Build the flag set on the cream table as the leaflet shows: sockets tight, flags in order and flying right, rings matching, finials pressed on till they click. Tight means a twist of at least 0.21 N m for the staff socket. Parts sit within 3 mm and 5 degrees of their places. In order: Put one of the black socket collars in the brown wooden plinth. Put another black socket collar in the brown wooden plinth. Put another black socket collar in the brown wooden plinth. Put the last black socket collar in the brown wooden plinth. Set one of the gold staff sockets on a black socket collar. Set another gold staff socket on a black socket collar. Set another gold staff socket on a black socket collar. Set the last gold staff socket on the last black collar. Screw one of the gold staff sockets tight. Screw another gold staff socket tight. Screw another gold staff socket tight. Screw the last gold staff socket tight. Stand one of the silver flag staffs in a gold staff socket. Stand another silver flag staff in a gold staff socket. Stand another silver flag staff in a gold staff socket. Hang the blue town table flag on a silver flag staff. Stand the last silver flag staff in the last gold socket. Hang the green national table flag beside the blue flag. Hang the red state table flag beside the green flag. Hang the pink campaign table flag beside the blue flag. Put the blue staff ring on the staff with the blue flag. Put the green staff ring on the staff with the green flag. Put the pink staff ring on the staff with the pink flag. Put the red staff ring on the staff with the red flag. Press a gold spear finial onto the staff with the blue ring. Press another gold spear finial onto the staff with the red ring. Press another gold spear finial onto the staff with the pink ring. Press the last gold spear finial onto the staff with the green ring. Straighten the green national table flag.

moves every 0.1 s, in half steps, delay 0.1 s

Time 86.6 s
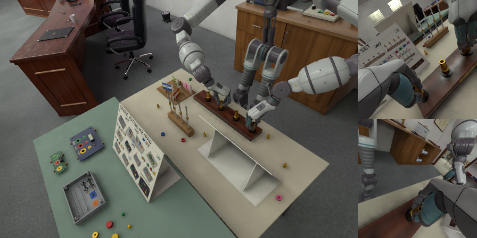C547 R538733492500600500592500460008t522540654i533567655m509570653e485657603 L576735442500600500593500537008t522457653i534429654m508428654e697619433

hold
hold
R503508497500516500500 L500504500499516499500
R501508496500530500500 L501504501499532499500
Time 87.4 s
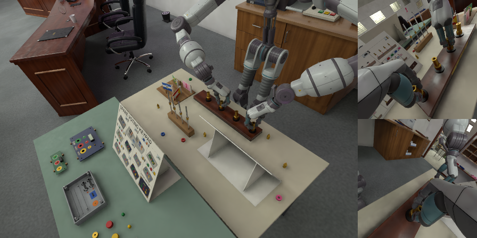C547 R538734492500600500580500440008t521541654i533568654m509570653e484657608 L576735442500600500600500508008t521457653i533429654m508428654e696617432

R501508501500518500500e497500514 L499504501500538500500e476482488
R503508503500516500500 L500504500500536500500
R503508503500514500500 L500504500501534499500
R504508504500514500500 L500504500501534499500
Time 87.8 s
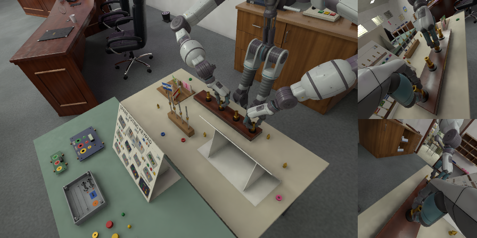C547 R538734492500600499572500431008t520541653i533568654m509571653e483657612 L576735441500600499598500481008t521457653i533429654m508429654e693614430

R506508503500514500500 L500504500501536499500
R506508503501518499500 L499504501500544500500
R507508501501520499500t505521494i499493498 L499504501500552500500
R508508500500522500500 L499504501500556500500
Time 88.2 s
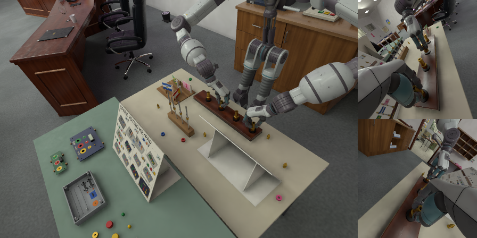C547 R538733492500600499563499423008t519541653i533567654m509572654e484658615 L576735441500600500588500453008t522457653i533430654m508429654e689614429

R508508497500526500500 L499504501501566499500
R507508496501532499500 L497504503500584497500
R504508496500538500500 L499506504500596497500
R501508496500540500500 L499506504500600497500t501483494m501504498
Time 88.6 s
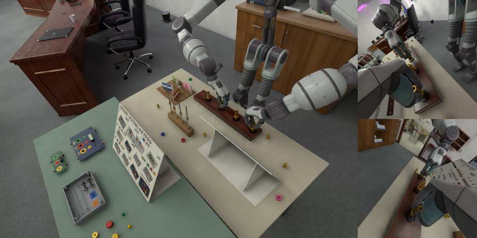C547 R539733491500600500546500411008t520540654i534566654m509571653e485661618 L576735441500600499552500415008t522458653i533430654m508429653e681619427

R500508497500540500500 L499504504500600497500e406524487
R503508500500540500500t506522493 L499504504500600497500
R504508501499546501500 L499506504500600497500e405512491
R504508501499554501500 L500506506500600497500
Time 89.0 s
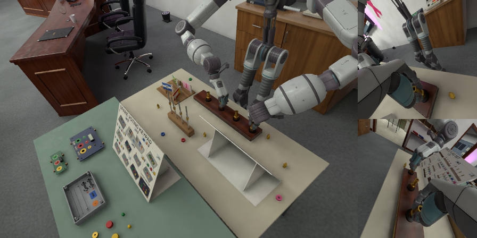C547 R538733491500600500518500402008t520541654i534567654m509571653e490669622 L576735441499600500483500401008t521459653i533431654m509429653e664624424

R506508500499568501500 L500504506497600497500
R506508500499582501500 L501504504497600497500i499507498m499503500e425502500
R506508500499590501500e585584482 L501506504497602497500
R506508500499592501500t503520494i498492497m499493497e590578465 L500506506497602497500
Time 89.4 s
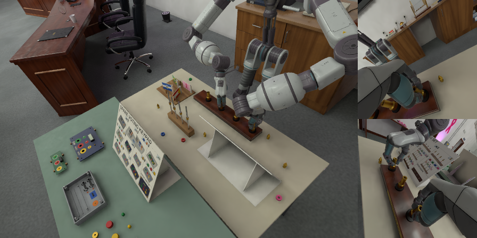C547 R538734492500600500467500406008t521542653i534568655m509572654e502683624 L576735441499600500422499437008t522459653i534430654m509430654e649625424

R507506498501592501500e595574451 L502506507499590496500
R506506500501594501500 L503504506500572497500
R506506500503584503500e591552435 L503502506499548499500
R506506500501568504500 L503494506499524499500
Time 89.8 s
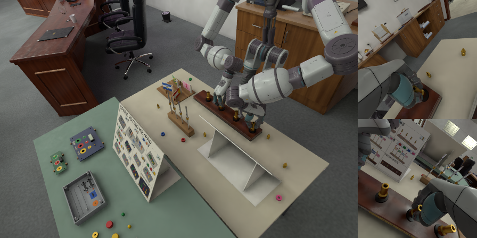C547 R538734492501600499415501447007t520543653i535568655m509573654e521698616 L575735441499600500400499492008t522458653i534430655m508430654e640623423

R506502500501544504500 L503492506
R506494500501520501500
R504492501
hold
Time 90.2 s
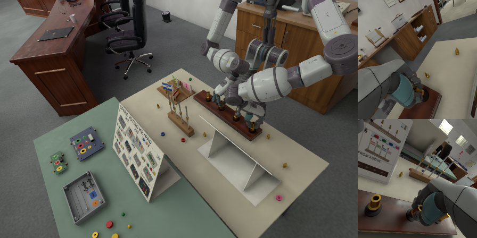C547 R538734491500600500404500471007t520543653i535568655m509573654e532703608 L575734441500600499400500498008t522458653i534430655m508429654e639623423

hold
Rt503513496i498492497m500492497 L504496504500498500500t500487496i498507497m500503498
R504494501500496500500t501504499i499497499m500497499 L504496504500494500500t500496499i499502499m500501499
R504496501500490500500t500499500i500501500m499500500 L504496504501490499500t500501500i500499500m500499500
R504496501500482500500m500501500e476488510 L504496504503482500500
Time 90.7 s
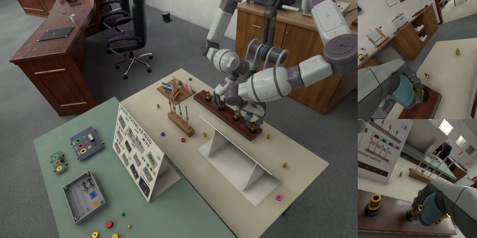C547 R538733491500600500405500470008t520543653i535569655m509574655e532703608 L575734441500600499400500496009t522459653i534429655m508429654e639623423

R503498500500468500500t500499500 L504498504501470501500i500499500m500499500
R501500501501454499500t500499500i500500499m500500499 L503502503500454500500t500500499m500498500e511502500
R501502501501434499500t500497500i500503500m500502499 L501502501501432499500t500501499i500497500m500497500
R500502500500414497500t500494500i500509500m500506499e413448561 L500500500503414500500t500505499i500491499m500492500
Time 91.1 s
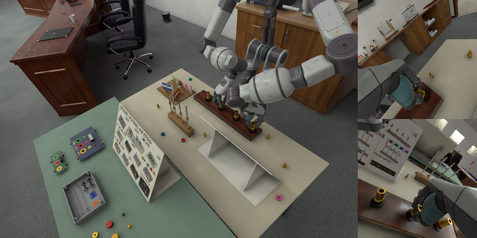C547 R539733491499600501414499449012t520541653i535571655m509576655e524699612 L576734442500600499403500474014t522462653i534427655m508428654e641623423

R500504500500404497500t501492500i499513500m500510499 L501502499503406500500t500510500i499487499m500489500
R499500501500402497500t501490500i499512500m500512500e402420550 L503500497501404501500t500514500i499488500m501488500e559502499
R499500501499404496500t501492500i499509500 L501498496501402501500t500508501
R496500501500404494500i499504500m501502501 L500498497501402501500t500501500
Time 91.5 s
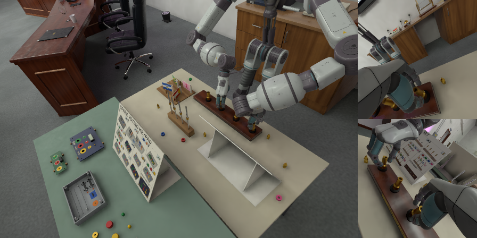C547 R539733491498600501464500407032t521533653i534584655m509587654e506686622 L576734442501600499439500420036t522472653i534415654m509416654e650625423

R497502503500410494500e418404496 L501502499503410503500t500497500e576492505
R496498501500416494500m500498500 L501500499501416504500t500497500
R497498500501420496500 L501500496501420504500
R497500500501424496500 L504500499503422503500
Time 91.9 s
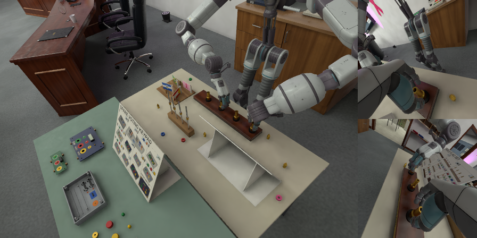C547 R539733492498600500529500404039t521528653i533588655m509589655e489667621 L576734442501600499502499400040t522473653i533412655m509412654e666623424

R499500499503426494500 L501498499503424503500e569480512
R497500500504424496500e482454438 L501498499500424503500
R497498497503422497500 L500498500500424503500
R499500499503428497500 L501502501500428503500
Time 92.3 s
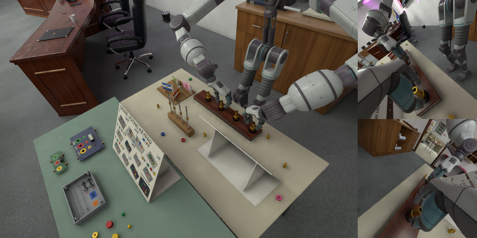C547 R539733492499600499575501434039t521528653i533588655m509588655e482654610 L576734442502600500555499417039t522472653i533412655m509412654e679619427

R500498497503438497500 L500498500499438504500
R500498497501444499500e510492443 L501498501499446504500
R500502500503448500500 L501500501500448503500
R500500500503452500500 L500500500500454503500
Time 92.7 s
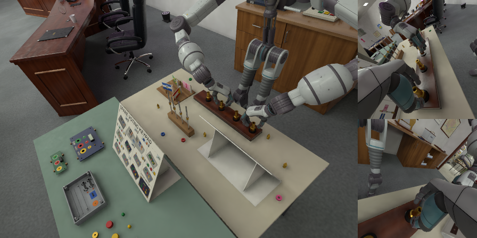C547 R539733491500600499597500476039t521528653i533588655m509588655e484653599 L576734442501600500587499451039t522472653i533412655m509412654e689616429

R500500500503458500500 L501500501500460503500
R499500499503462500500 L500498503500462503500
R500500500501464501500e511488455 L500498503500464500500
R500500500501464501500 L500500503500464500500e520514511
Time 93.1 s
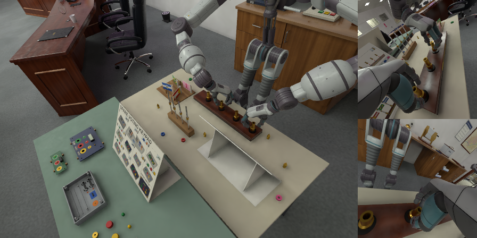C547 R539733491501600499600499507039t521528653i533588655m509588655e486652589 L576734442501600501598500481039t522472653i533412655m509412654e693614430

R500500500501462501500 L501502501500462500500
R501500499503458500500 L501502501500460500500
R500500500501458501500 L499498499499458501500
R499500499501458501500 L500500500499458501500
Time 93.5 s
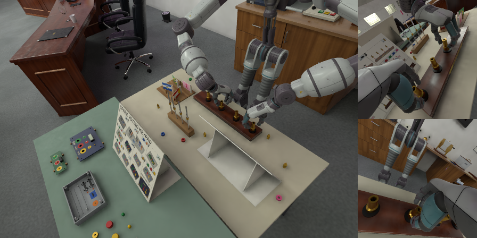C547 R539733492501600499594500535039t521528653i533588655m509588655e489649581 L576734442501600501600499508039t522472653i533412655m509412654e697617432

R500500500503458503500e513484455 L500500500499456501500
R501500499501454501500 L500500500500452500500
R499502499501454501500 L500502500500452500500
R500514500501470501500 L499514499497470500500
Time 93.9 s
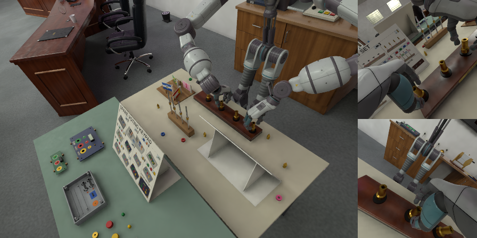C547 R539733492501600499578500563039t521528653i533588655m509588655e492647572 L576734442500600501592500540039t522472653i533412655m509412654e698620433

R500528500501488501500t500502500i500497500m500498500 L497528500497488500500t500499500i500502500m500502500
R497538500t500505500i500494500m500495500 L500536500t500496500i500505500m500505500
R499532499t500505500i500494500m500495500e510510493 L499532499
R499518499t500505500i500494500m500495500e504502496 L499518499500502500500t500496500i500505500m500505500
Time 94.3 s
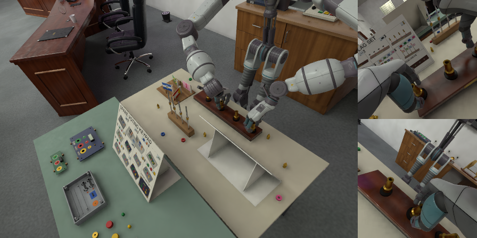C547 R539738492501600500568500573035t521530653i533585655m509586655e495649568 L576738442500600500585500553036t522471653i533414655m509415654e695625433

R500506500t500504500i500494500m500495500e500498500 L500506500t500497500i500505500m500505500
R501502501500502500500t500504500i500494500m500495500 Lt500497500i500505500m500505500
R500500500500504500500t500499500i500494500m500495500 L501500501500502500500t500497500i500505500m500505500
R500500500500506500500i500498500m500495500 L500502500500506500500t500496500i500505500m500505500
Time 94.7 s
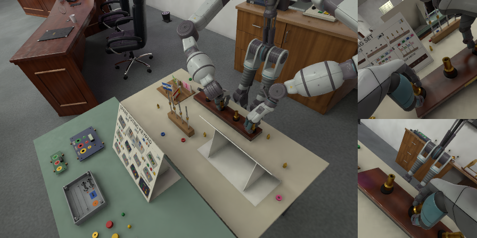C547 R539740491500600500569500573023t521535654i533577655m509579655e495649568 L575741441499600500586500552025t522466653i533421655m509421654e695626433

R500500500500512500500i500499499m500495500 L501502499500512500500i500505500m500501500
R500502500500532500500m500494500 L500500500500530500500t500499500i500501500m500501500
R500500500500548500500t501506499i500495499m500498499 L500500500500546500500t500495499i500502499m500503499
R499500501499550499500t501510498i499493499m500498498 L500500500500548500500t500490498i499505498m499506498
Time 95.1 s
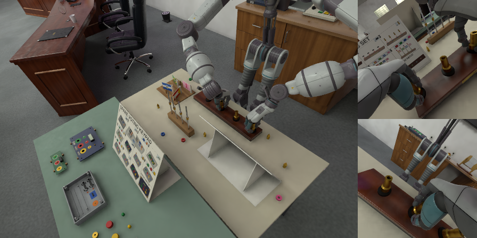C547 R539740491500600500577500564021t521533653i534576655m509574655e495650571 L575741441500600500591500542021t522465653i534424655m509423655e695625433

R497500500497544500500t501513497i499492498m500496497e482508544 L500500500500542500500t500489497i499506498m499506497
R499500501497540500500 L500500500500540500500t500488497i499508498m500507497
R500500500499540499500 L500500500501538499500
R500500500499540499500t503511498 L500500500501538499500
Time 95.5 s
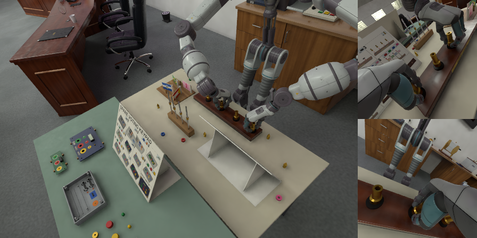C547 R538740492500600500594500535018t520536653i534573655m509574654e491653580 L576741441500600500599500510019t522463653i534424655m509424654e694621432

R500500500500538500500e485506538 L499500499500536500500
R500500500500536500500 L500500500500534500500e474478486
R500500500499534499500 L500500497500532500500
R500500500497534500500 L500500497500532500500
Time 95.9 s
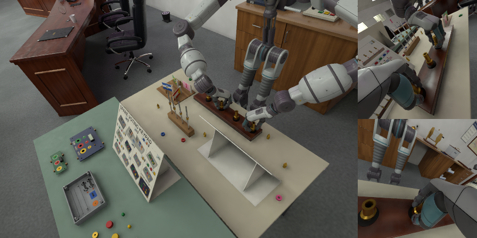C547 R539741491500600501600500508017t520536653i534573655m509574654e488654587 L576741441500600500599500484018t522464653i534425655m510424654e690617429

R500500503497534500500 L500500497501532499500
R501500501499536499500 L499500499501534499500e494516500
R500500500500546500500 L499500499500544500500e494532503
R501500501499558501500 L501500499500556500500
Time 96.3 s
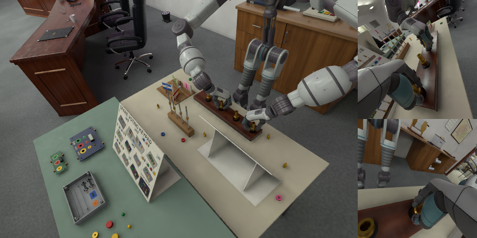C547 R538740491500600500598500482017t520536653i534573655m509574654e487656595 L576741441500600500592500461019t523464653i534425655m510425654e687617429

R500500503497564500500t504512497e485498561 L500500500500562500500
R500500503497570500500e492506565 L499500499499568499500
R501502501497574500500e517548578 L499500499500572497500
R503502503497576500500e538580581 L500500500500574497500
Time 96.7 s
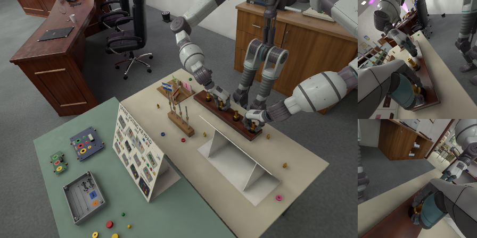C547 R538740491500600501581501441017t521536653i534573655m509574654e484656607 L576741441499600500567500425019t523464653i534425655m510424654e682623428

R503502503499576501500 L499500499499574499500
R503502503499578501500e545568557 L499500499499574499500
R504502501499580501500 L500500500500576497500
R504500501499584501500 L500500500499580496500
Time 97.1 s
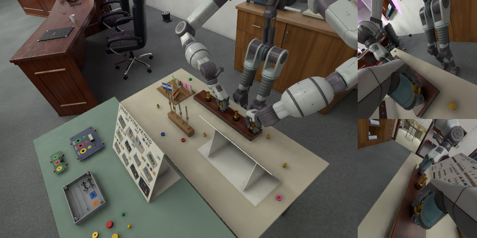C547 R538740491500600501537501407017t520536653i534573655m509574654e492671621 L576741441499600500519500402019t523464653i534425655m510425654e670627426

R504500501497590503500 L499500501497586497500e419510494
R504500501499596504500 L499500501497592497500
R504500501499600504500 L499500501497596497500
R506500500500600503500 L499500501497596497500e428502500
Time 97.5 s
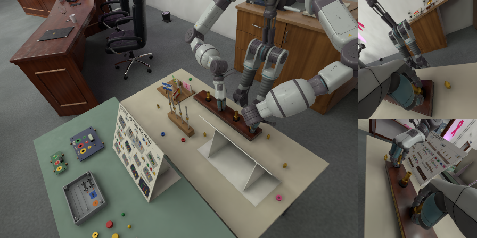C547 R538740491501600500474501404017t521536653i534573655m509574654e509689626 L576741441499600501458500409019t523464653i534425655m510425654e655630425

R506500500501600504500 L499500501496596499500t499488497m499505499
R506498500501600504500i498493498m500496499e609558428 L499500501496596499500
R508498500501592504500e584536422 L499500501497588497500e452484498
R507498498503574503500 L499500501497570497500
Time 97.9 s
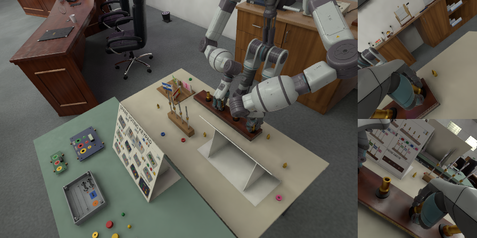C547 R538741492502600499416501446017t521537653i534574655m509575654e532704618 L576741441499600501410499457019t523464653i534425655m509425655e643629425

R507498498503548503500 L499500501496546499500
R506498500503522503500 L499502504496522499500
hold
Rt503509498i498491497m499494498
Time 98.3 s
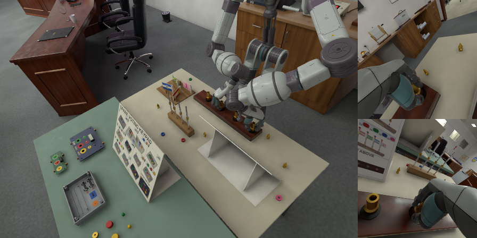C547 R538741492500600499402500481017t521537653i534574655m509576655e542708608 L576741441500600500400500492019t523464653i534425655m509425655e639627424

hold
Rt502505499i499495499m500497499 L500500503499498501500t499494499i499503499m500502499
R503498497500494500500t499500500i500501500m501500500 L501500501499494501500t500501500i500501500m500501500e499496499
R501498499500484500500t500499500m501501500 L501500501500486500500i500499500m500499500
